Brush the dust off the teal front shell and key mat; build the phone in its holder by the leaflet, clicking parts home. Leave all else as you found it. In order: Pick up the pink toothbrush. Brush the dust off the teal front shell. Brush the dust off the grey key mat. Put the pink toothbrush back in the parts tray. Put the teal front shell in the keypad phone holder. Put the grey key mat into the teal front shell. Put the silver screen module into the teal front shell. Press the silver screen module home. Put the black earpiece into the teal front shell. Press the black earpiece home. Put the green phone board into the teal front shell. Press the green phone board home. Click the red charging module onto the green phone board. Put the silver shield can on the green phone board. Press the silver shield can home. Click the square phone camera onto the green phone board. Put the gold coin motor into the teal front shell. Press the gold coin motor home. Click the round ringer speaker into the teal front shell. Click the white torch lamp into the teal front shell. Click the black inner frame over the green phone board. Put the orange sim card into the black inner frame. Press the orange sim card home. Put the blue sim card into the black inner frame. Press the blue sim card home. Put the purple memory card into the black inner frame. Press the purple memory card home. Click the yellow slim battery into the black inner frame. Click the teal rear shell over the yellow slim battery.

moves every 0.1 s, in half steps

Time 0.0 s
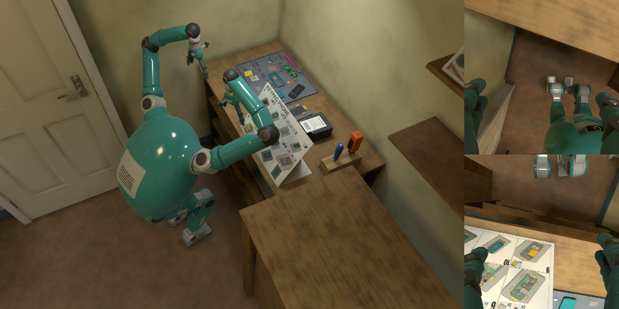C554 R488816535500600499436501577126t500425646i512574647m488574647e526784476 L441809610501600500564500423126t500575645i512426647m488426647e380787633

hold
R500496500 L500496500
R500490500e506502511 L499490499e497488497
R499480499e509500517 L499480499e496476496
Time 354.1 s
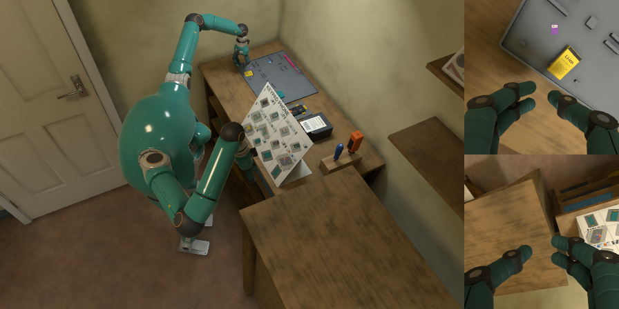C554 R506760412525597499487505599022t500480645i512519646m488519647e457744361 L499841656500600500581500441013t500516646i512485646m488485646e443748621

L447510555500526500500
L466516536501510501500
L483520520
L491514508
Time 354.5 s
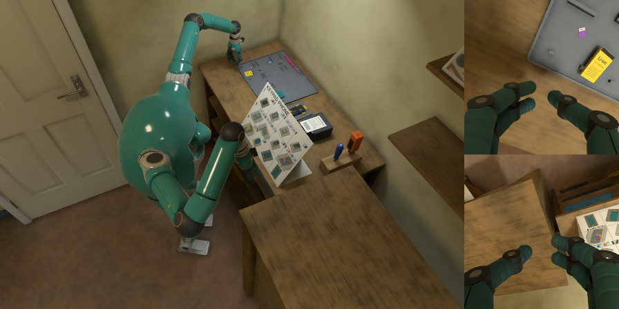C554 R506760412525597499487505599022t500480645i512519646m488519647e457744361 L491844665500600500573500432013t500516646i512485646m488485646e443749621

hold
hold
hold
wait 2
B500505496
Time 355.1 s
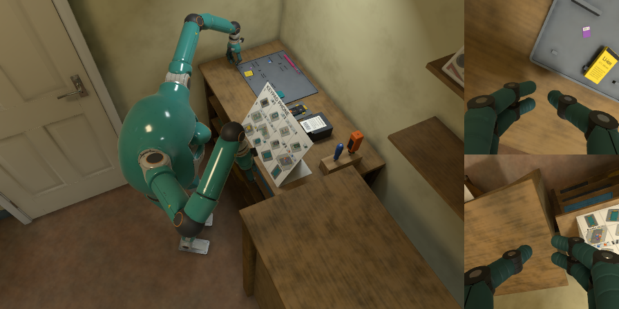C554 R507760412525597499487505599022t500480645i512519646m488519647e457744361 L491845665500600501573501432013t500516646i512485646m488485646e443749621

B500512490
L500504503 B501520484
B501526479
B501530476
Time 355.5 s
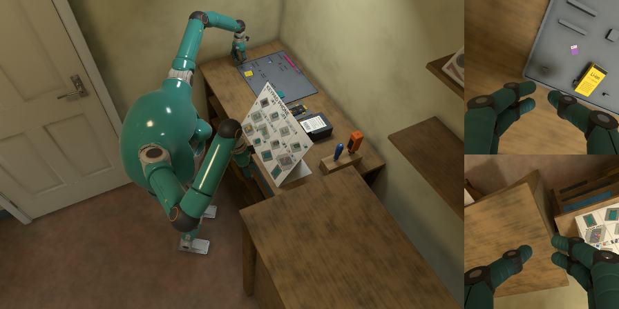C554 R504760416525597498492505600022t500480645i512519646m488519647e452744367 L500845669500600501570501429013t500516646i512485646m488485646e450749628

B501530475
B501528477
B501524480
B501517485
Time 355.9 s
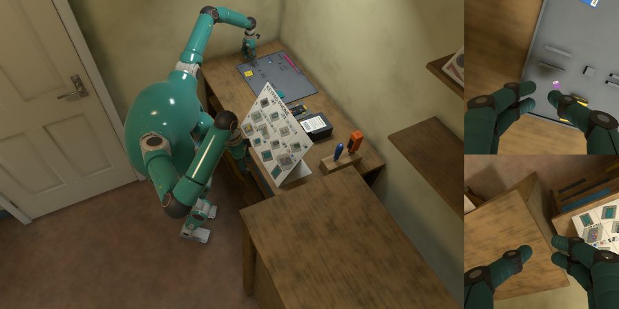C554 R501760423525597496499505600022t500480645i512519646m488519647e446744377 L514845675500600500565501424013t500516646i512485646m488485646e461749637

B501509492
B500505496
B499508494
B498515487
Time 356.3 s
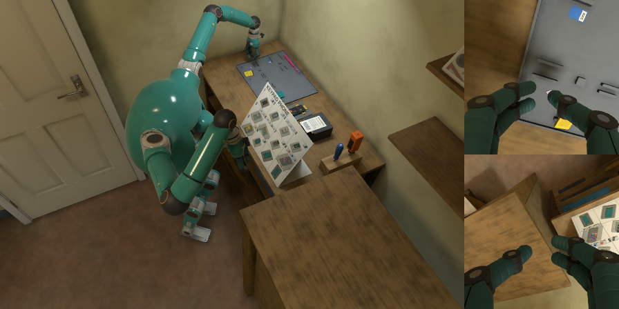C554 R500760423525597495501504600022t500480645i512519646m488519647e444744380 L519844676500600501563501422013t500516646i512485646m488485646e465749640

B497523480
B497529475
B497531474
B497529475
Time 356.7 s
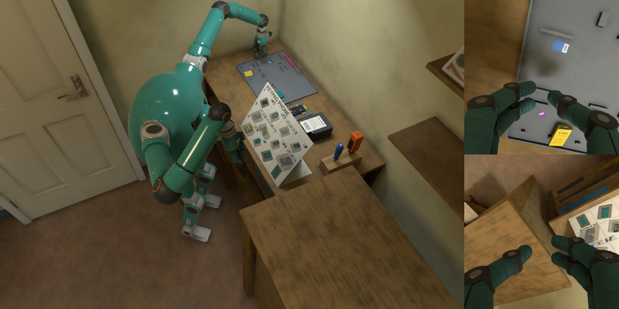C554 R495760430525597493508505600022t500480645i512519646m488519647e436744390 L532845681500600501558501418013t500516646i512485646m488485646e476749648

B498524479
B499518484
B499510491
hold
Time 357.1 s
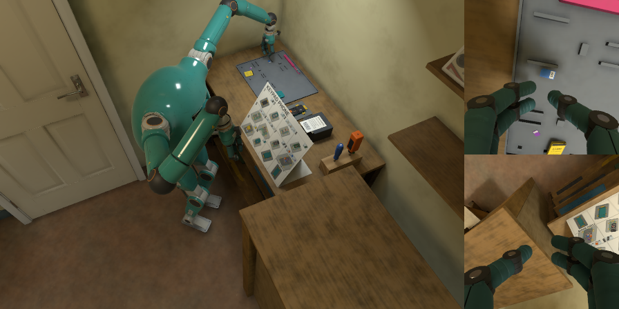C554 R493760435524597492513505599022t500480645i512519646m488519647e432744398 L542845683500600500553501415013t500516646i512485646m488485646e484749653

hold
hold
hold
hold
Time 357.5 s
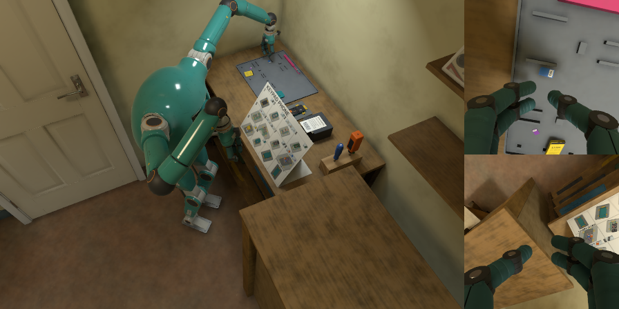C554 R493760434524597492513505599022t500480645i512519646m488519647e432744397 L541845683500600501553501415013t500516646i512485646m488485646e484749653

hold
hold
hold
L505506499
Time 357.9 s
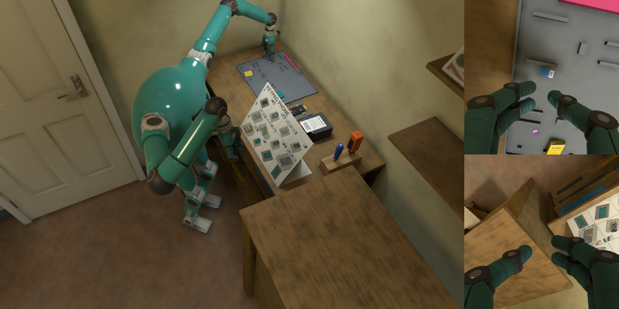C554 R493760435524597492513505599022t500480645i512519646m488519647e432744398 L541845683500600501553501415013t500516646i512485646m488485646e484749653

L508514498500502500500
L511516497
L511514497
L507508497
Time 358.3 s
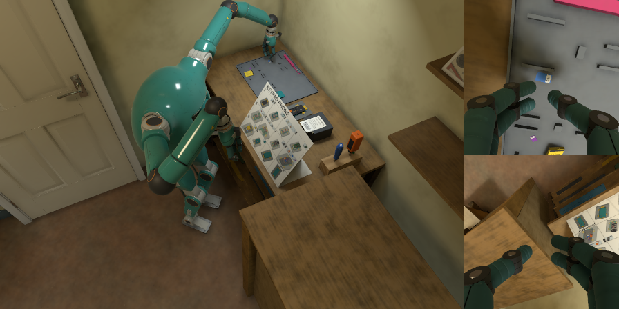C554 R493760435524597492513505599022t500480645i512519646m488519647e432744398 L543848682500600501553501415013t500516646i512485646m488485646e484753654

hold
hold
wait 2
L500508500498502499500
L500514500
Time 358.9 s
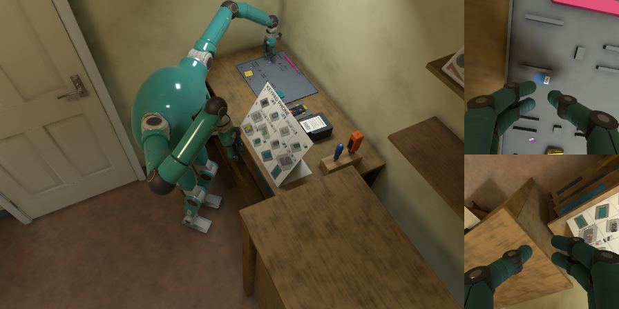C554 R493760435524597492513505599022t500480645i512519646m488519647e432744398 L544849682500600500552500415013t500516646i512485646m488485646e485754654

L500522500
L500526500
L500528500
L500528500
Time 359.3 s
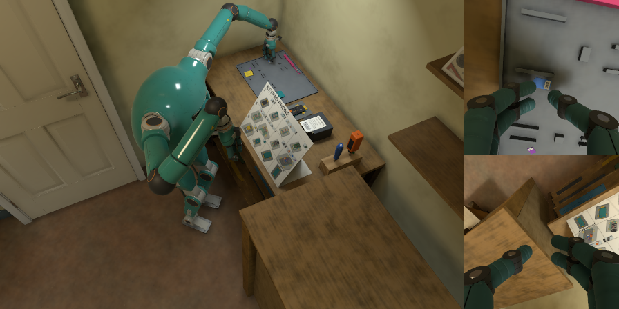C554 R493760435524597492513505599022t500480645i512519646m488519647e432744398 L544854682500600500552500415013t500516646i512485646m488485646e485758655

L500522500
L500514500
hold
L499504502
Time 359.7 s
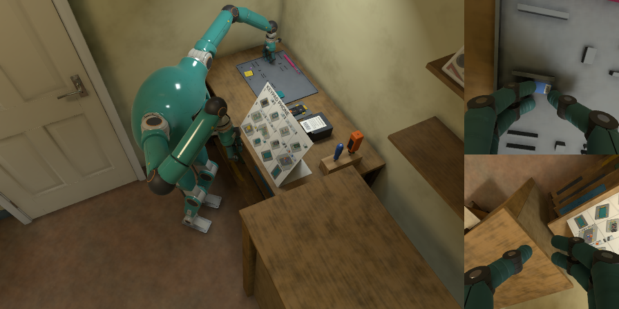C554 R493760434524597492513505599022t500480645i512519646m488519647e432744398 L544857682501600500552499415013t500515645i512485646m488485646e485760656

hold
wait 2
L499504502498500499500
L499506502497500501500
L499506502497500501500
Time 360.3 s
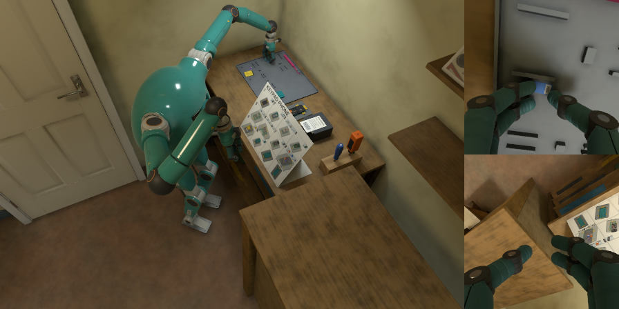C554 R493760434524597492513505599022t500480645i512519646m488519647e432744398 L544857682501600498552498415013t500516645i512485646m488485646e485761656

hold
Li500500501
hold
Lt500496500i500504500m500504500
hold
Lt500495500i500505500m500504500
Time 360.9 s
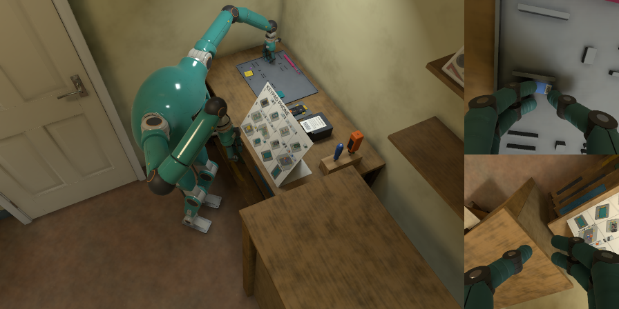C554 R493760434524597492513505599022t500480645i512519646m488519647e432744398 L544857682501600498552498415010t500515646i512487646m488488646e485761656

Lt500495500i500505500m500504500
Lt500495500i500504500m500504500
Lt500499499i500499500m500504500
Li500500499m500504500
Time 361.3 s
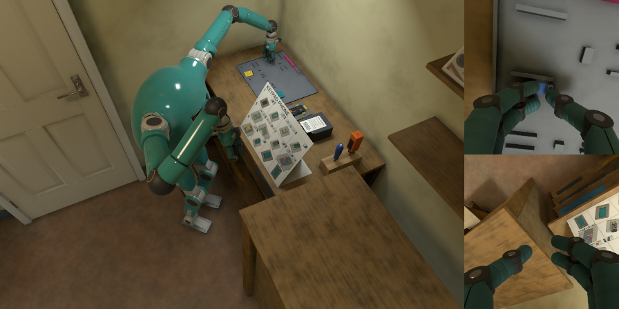C554 R492760434524597492513505599022t500480645i512519646m488519647e432744398 L544857682501600498552497415005t500513646i512489647m488492646e485761656

Lt500496499i500502499m500500499
Lt500494498i500504499m500501499
hold
hold
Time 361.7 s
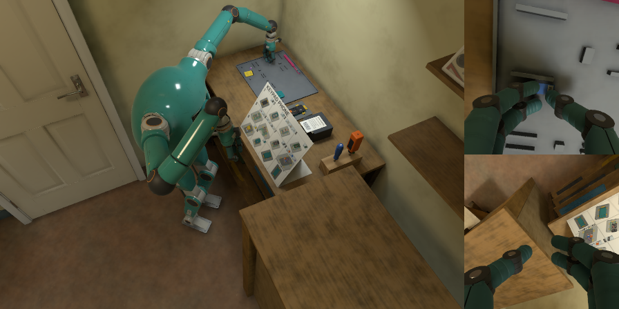C554 R493760434524597492513505599022t500480645i512519646m488519647e432744398 L544857682501600498552497415004t500513646i512489647m488494646e485761656

hold
L498504503
L498500503
L499492502
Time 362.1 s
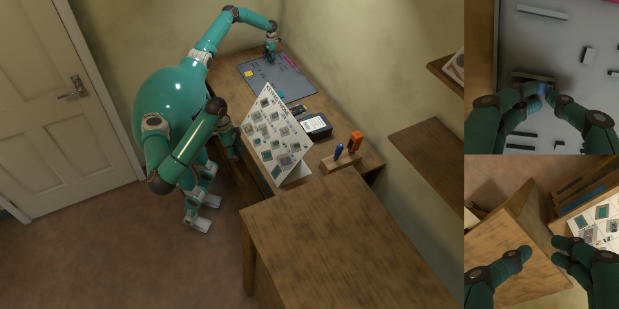C554 R493760435524597492513505599022t500480645i512519646m488519647e432744398 L544857682501600498552497415004t500513646i512489647m488494645e485761656

L497484501
L498478499
L500478500
L500482500
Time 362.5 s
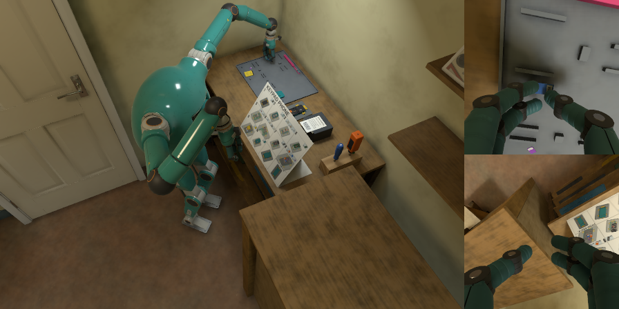C554 R493760435524597492513505599022t500480645i512519646m488519647e432744398 L544853682501600498552498415003t500512645i512489647m488494645e485757655

L500486500
L500492500
hold
hold
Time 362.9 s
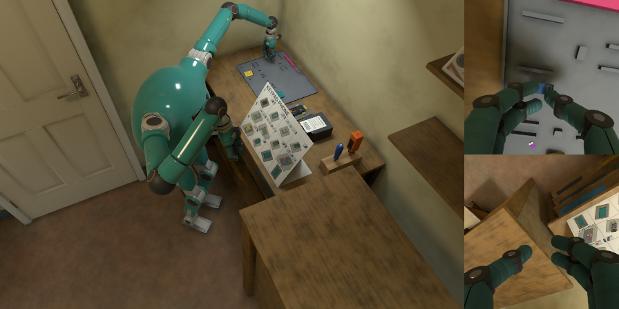C554 R493760435524597492513505599022t500480645i512519646m488519647e432744398 L544851682501600498552498414003t500512645i512489647m488494645e485756655

L505478484
L509460461500506500500
L517462424500526500500
L524480393500544500500
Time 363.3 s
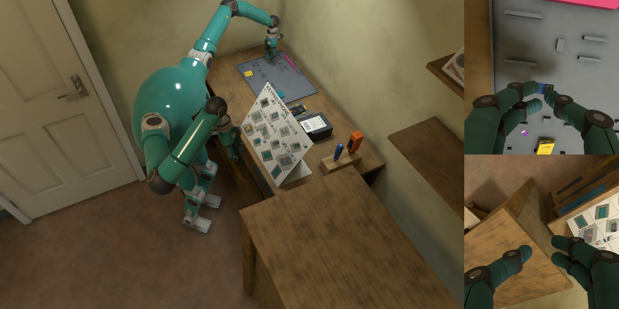C554 R493760435524597492513505599022t500480645i512519646m488519647e432744398 L545845673501600498544498410003t500512645i512489647m488494645e484749653

L528492379500552500500
L528498375500556500500
L529500373498556499500
L528502375498556499500
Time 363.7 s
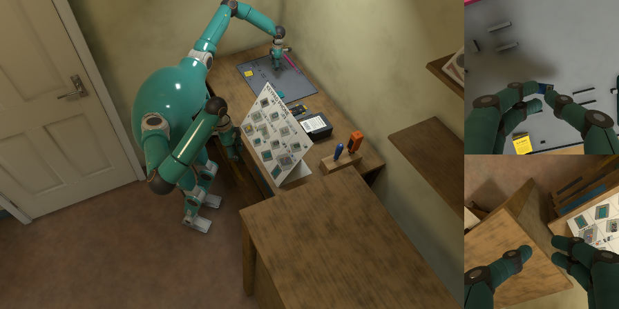C554 R493760435524597492513505599022t500480645i512519646m488519647e432744398 L551843646501600499504499400003t500512645i512489647m488494645e485750653

L528502375498556499500
L529502373500554500500
L528502375500554500500
L528502375498556499500
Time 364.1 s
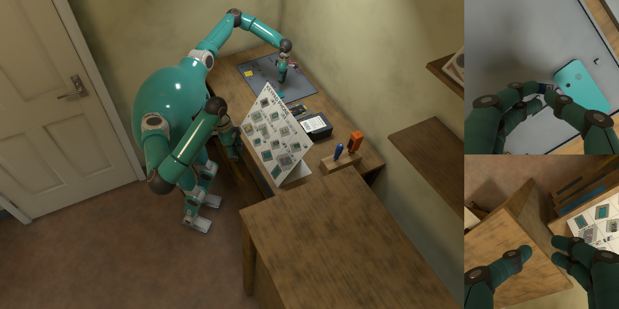C554 R493760435524597492513505599022t500480645i512519646m488519647e432744398 L557844619501600499463499407003t500512645i512489647m488494645e492766653

L529502373498556499500
L526502374500554500500
L526502374500554500500
L526502378501552498500
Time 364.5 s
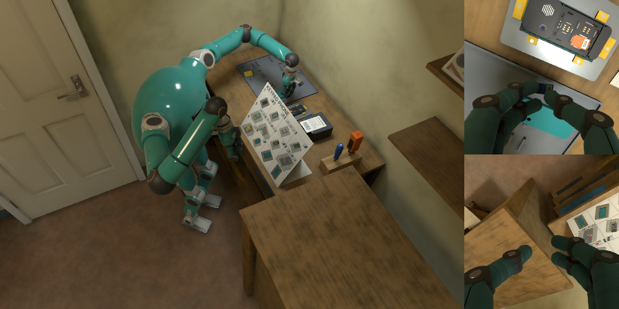C554 R493760435524597492513505599022t500480645i512519646m488519647e432744398 L563844591501600499428500430003t500512645i512489647m488494645e507783642

L522510392501540498500
L518518411500524500500
L512524444500510500500
L505528473
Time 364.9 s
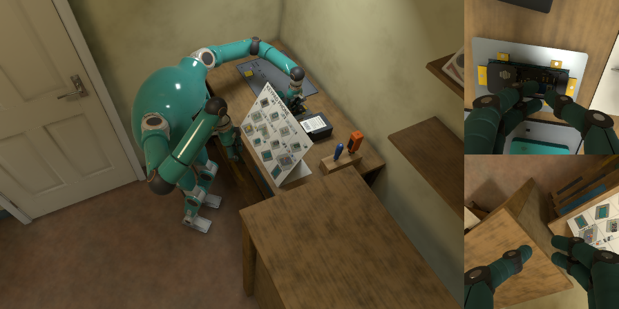C554 R493760434524597492513505599022t500480645i512519646m488519647e432744398 L567847572501600499416500447003t500512645i512489647m488494645e517791628

L502518489498500499500
hold
hold
hold
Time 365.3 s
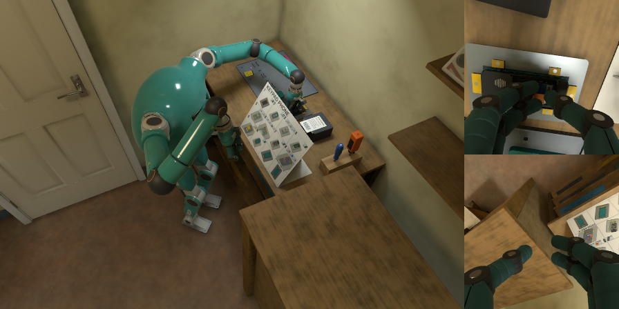C554 R493760435524597492513505599022t500480645i512519646m488519647e432744398 L567849571501600499415500447003t500512645i512489647m488494645e517792627

L498502503
L497504505
L497506505
L496508502501498498500
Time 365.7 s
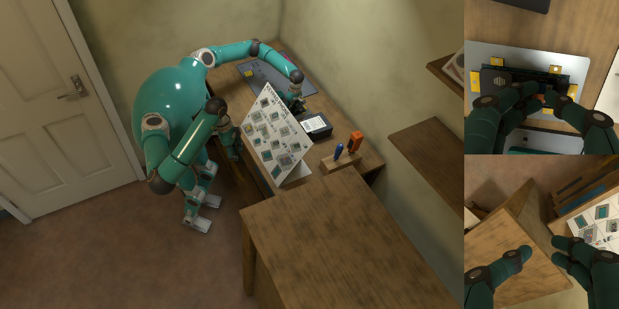C554 R493760435524597492513505599022t500480645i512519646m488519647e432744398 L567850572501600499416500446003t500512645i512489647m488494645e517792628

L496508502
L499506502502500501500
L502506501
hold
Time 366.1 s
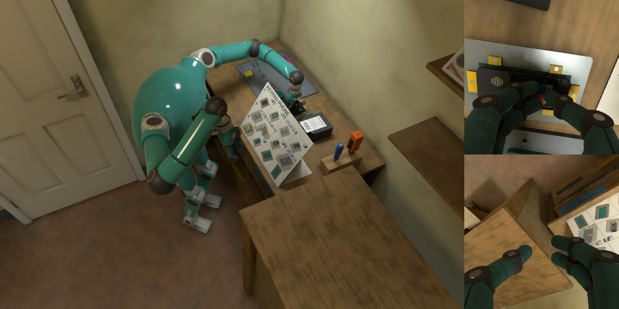C554 R493760435524597492513505599022t500480645i512519646m488519647e432744398 L567852572501600500416501446003t500512645i512489647m488494645e516793628

L500502500
Lt500496499
Lt500498499i500503498m500498500
Lt500501500i500500499m500495501
Lt500503500i500498499m500493501
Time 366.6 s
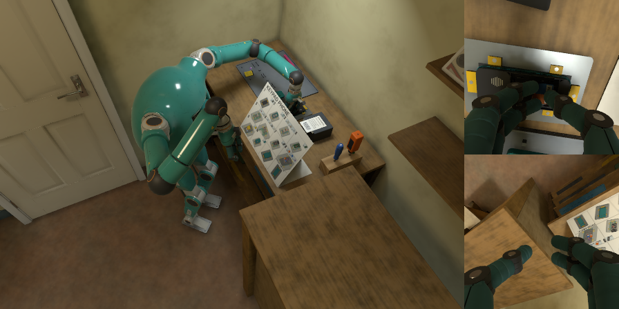C554 R493760435524597492513505599022t500480645i512519646m488519647e432744398 L567852572501600500416501446004t500512645i512488647m488492646e516793628

Lt500503500
Lt500503500
L500498500
L499490502
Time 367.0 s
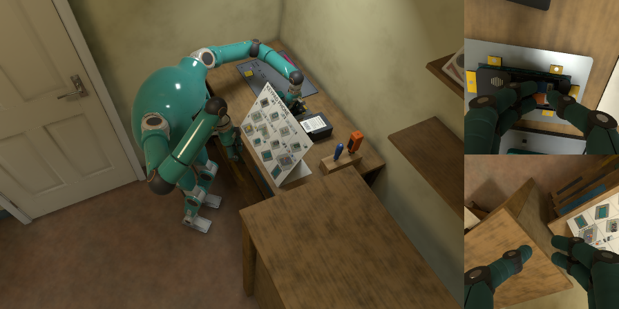C554 R493760435524597492513505599022t500480645i512519646m488519647e432744398 L567852572501600500416501446011t500515645i512487646m488487646e516793628

L498482503
L490482513
L482486522
L482492522
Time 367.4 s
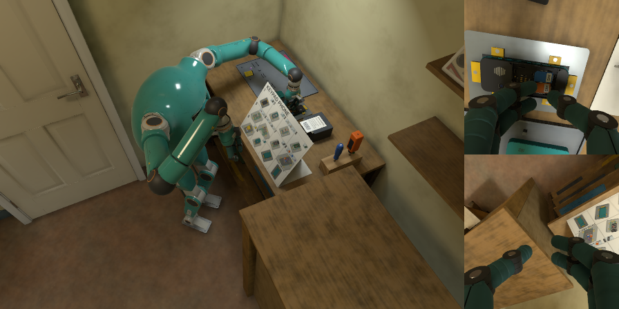C554 R493760435524597492513505599022t500480645i512519646m488519647e432744398 L565848575501600500416501446011t500515645i512486646m488487646e515790631

L488494516
L495498509
hold
hold
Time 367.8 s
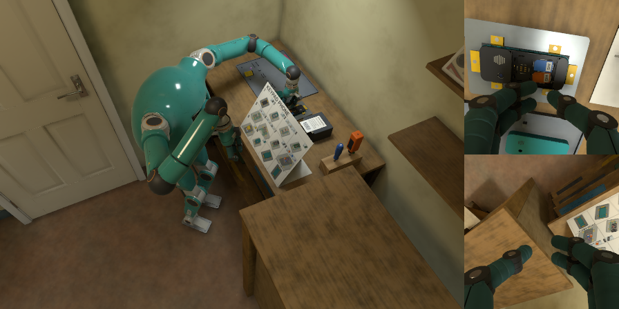C554 R493760435524597492513505599022t500480645i512519646m488519647e432744398 L563847577501600500416501446011t500515645i512486646m488487646e513789634

hold
L505500496503500495500
L512500491506500490500
L518500485509500485500
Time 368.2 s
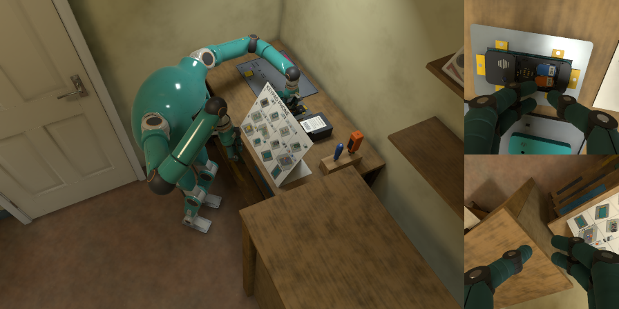C554 R493760435524597492513505599022t500480645i512519646m488519647e432744398 L565847576506600503416507446011t500515645i512486646m488487646e514789633

L522502483513500482500
L522506483513500482500
L521512485511500486500
L513514489
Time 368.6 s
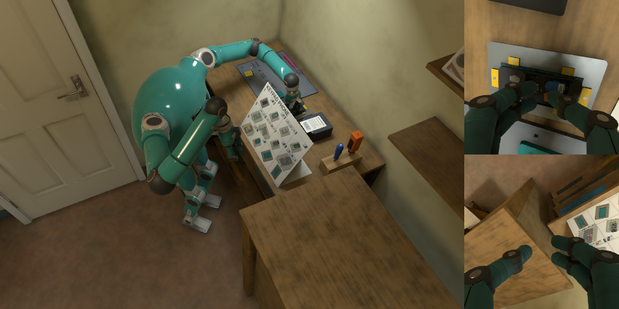C554 R493760435524597492513505599022t500480645i512519646m488519647e432744398 L570849572518598511418521447011t500515645i512486646m488487646e517791628

L505512496
L502510501
L499510502
L500508500
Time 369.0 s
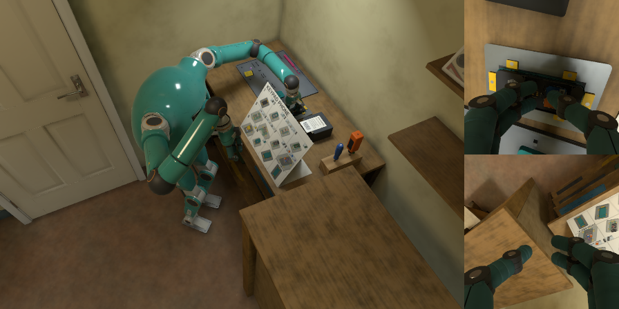C554 R493760435524597492513505599022t500480645i512519646m488519647e432744398 L570851572518598511418521447011t500515645i512486646m488487646e517792627

L500504500
L500504500
hold
L500506500t500500501
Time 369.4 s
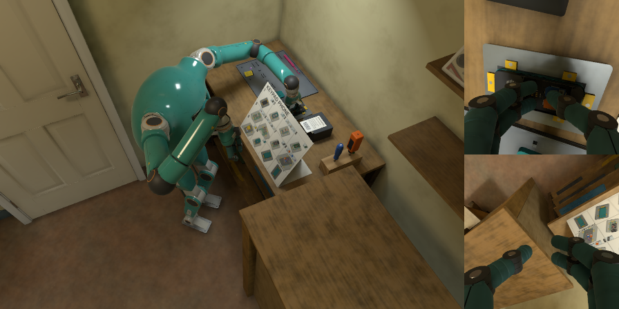C554 R493760435524597492513505599022t500480645i512519646m488519647e432744398 L570852572518598511418521447011t500514645i512486646m488487646e517793627

hold
hold
Lt500501501
L502502501
L502498501t500502501
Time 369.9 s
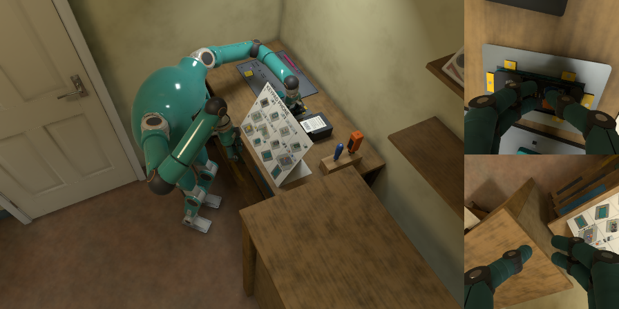C554 R493760435524597492513505599022t500480645i512519646m488519647e432744398 L570852572518598511418521447010t500514645i512486646m488487646e517793627

L502492501
L499486502
L491480507493500508500
L482480515487500518500
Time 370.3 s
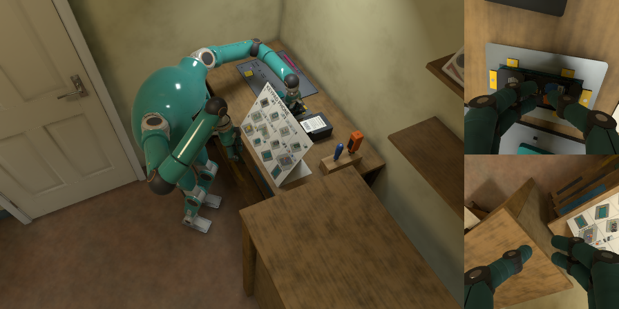C554 R493760435524597492513505599022t500480645i512519646m488519647e432744398 L569849573516598509417518447011t500515646i512486646m488487646e517791628

L472488523486500524500t500500499
L470494524486500524500
L480498514491500515500
L492500505
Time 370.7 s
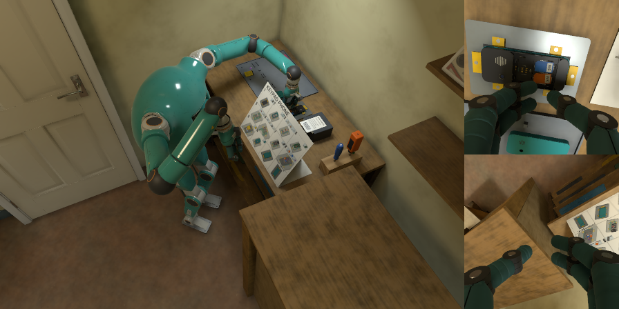C554 R493760435524597492513505599022t500480645i512519646m488519647e432744398 L563847577501600500416500446011t500515645i512486646m488487646e514789633

hold
hold
L490486520500498500500t500498500i500502500m500501500
L475472546500496500500t500498499i500502499m500502499
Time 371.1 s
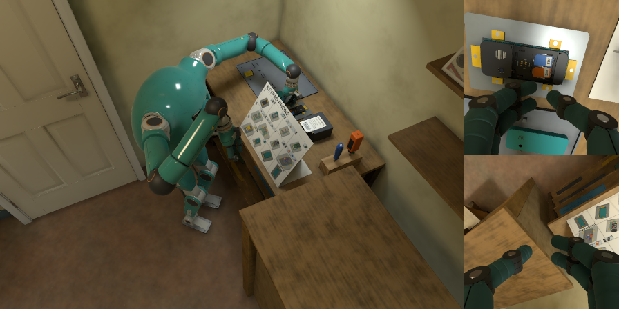C554 R493760434524597492513505599022t500480645i512519646m488519647e432744398 L562845580500600500416500445010t500514645i512487646m488487646e513788635

L459476580500486500500t500498500i500501500m500501500
L445490604500478500500i500501500m500502500
L439496615500474500500t500498500i500501500m500502500
L438498616500472500500t500500501i500501500m500501500
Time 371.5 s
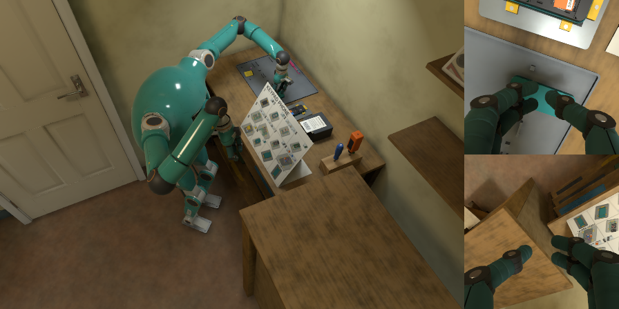C554 R493760435524597492513505599022t500480645i512519646m488519647e432744398 L550843602501600500426501432007t500512645i512488646m488489646e497773650

L438500616499472502500i500500501m500499500
L438500616499472502500
L440498616500472500500e450358470
L440496616501474498500e459390464
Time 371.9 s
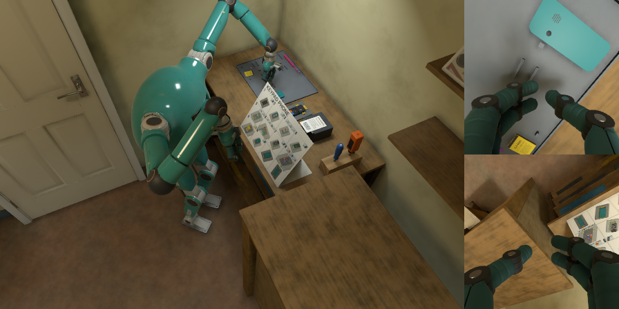C554 R493760435524597492513505599022t500480645i512519646m488519647e431744398 L536843627500600500442500419008t500513646i512488647m488488646e483741650

L441496619501474498500
L438500619500472500500
L439498617500472500500
L440502613502474501500
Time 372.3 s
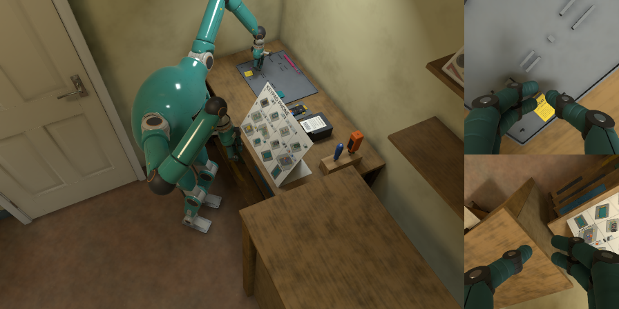C554 R493760435524597492513505599022t500480645i512519646m488519647e432744398 L523843653501600500460500408008t500513646i512488647m488488646e475729645

L445508600502480501500
L454516582502488501500
L471524553502494501500
L484526527
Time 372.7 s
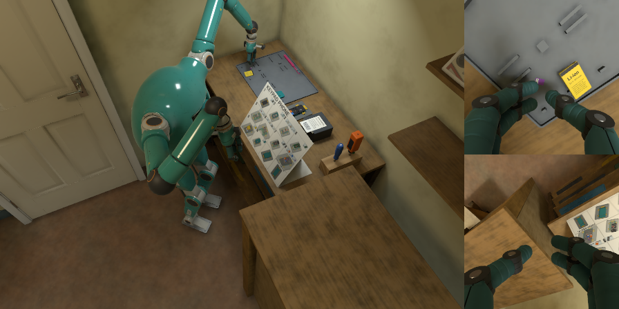C554 R493760435524597492513505599022t500480645i512519646m488519647e432744398 L515848668501600500468500405008t500513646i512488647m488488646e473730647

L494516510
L498506503500500500500
hold
hold
hold
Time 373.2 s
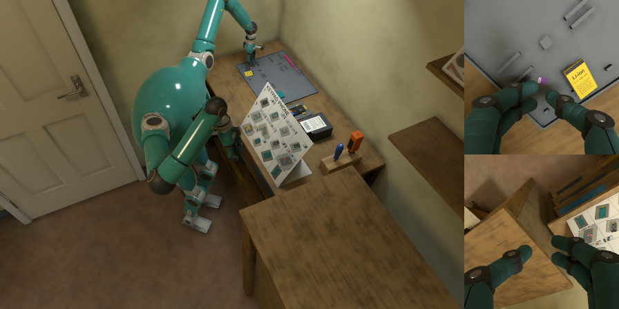C554 R493760435524597492513505599022t500480645i512519646m488519647e432744398 L514849669501600500468500405008t500513646i512488647m488488646e473732648

hold
L500506500
L500512500
L500520500
L500526500
